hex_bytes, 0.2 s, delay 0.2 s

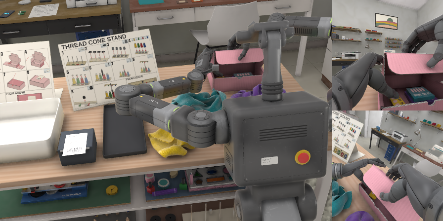R 264 686 1449, -39 92 0, -48 -20 86, 56, tips 15 11 124, 21 83 125, 4 83 125, -12 83 122, -28 85 109. L 190 743 1481, 65 45 61, 23 65 -73, 96, tips 14 15 122, 21 -104 125, 4 -106 125, -13 -107 122, -28 -104 102. Base. Camera 856, -3 56 83, 100 5 0

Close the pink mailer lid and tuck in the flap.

8057FD7FE8008008007077FF7FD80E8008008008008008008008008008008008007E17BB6687987A78130007FE7EB8058008008007FF80C8007FF81A800800800800800800800
